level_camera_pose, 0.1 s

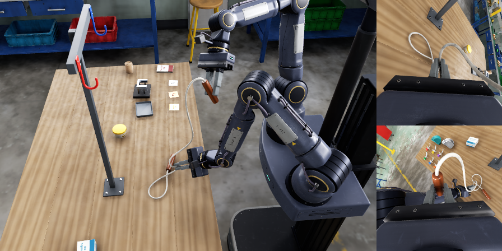R 73 663 847, -15 71 -69, -75 38 54, 20. L -43 1049 860, -79 56 24, -20 -61 76, 5. Base. Camera 1953, 0 69 72, 100 0 0
R518666462485571431425538554020 L489762465421556524480439576005 B500500500

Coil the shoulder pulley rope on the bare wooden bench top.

R519665461485571431425538554000 L490763464421557524479439577000
